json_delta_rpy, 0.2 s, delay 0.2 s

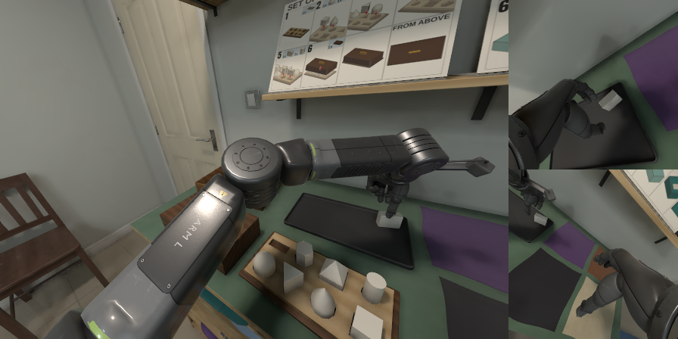R 441 -320 283, 0 0 -100, 100 0 0, 96, tips 15 -12 123, 21 106 124, 4 106 125, -13 107 122, -28 104 102. L 673 -16 99, 0 0 -100, -99 -15 0, 51, tips 15 -14 124, 24 -80 125, 6 -80 125, -10 -40 66, -21 -39 59. Base. Head 34 17. Camera 162 51 431, 72 54 -43, 56 -82 -10

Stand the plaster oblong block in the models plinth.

{"left": {"position": {"x": 12.2, "y": -6.1, "z": -0.6}, "rotation": {"roll": 0.0, "pitch": 0.5, "yaw": 2.7}}}
